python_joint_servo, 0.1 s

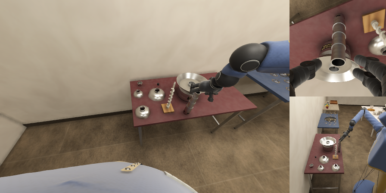R joints 115 48 -113 136 -72 -24 84, 682 -215 297, 54 2 -84, -3 100 0, 65, tips 0 -45 177, 15 43 178, -15 43 178. Torso joints 674. Base. Camera 131 16 768, 64 19 -74, 28 -96 -1
arm.servo_j([2.006, 0.834, -1.971, 2.381, -1.260, -0.423, 1.470])
arm.gripper.move(0.065)
arm.move_thumb(0.000, -0.045, 0.177)
arm.move_index(0.015, 0.043, 0.178)
arm.move_middle(-0.015, 0.043, 0.178)
torso.move(0.674)
base.move(0.000, 0.000, 0.000)

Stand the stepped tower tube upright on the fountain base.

arm.servo_j([1.959, 0.825, -1.984, 2.363, -1.248, -0.467, 1.455])
arm.gripper.move(0.055)
arm.move_thumb(0.000, -0.040, 0.177)
arm.move_index(0.015, 0.038, 0.178)
arm.move_middle(-0.015, 0.038, 0.178)
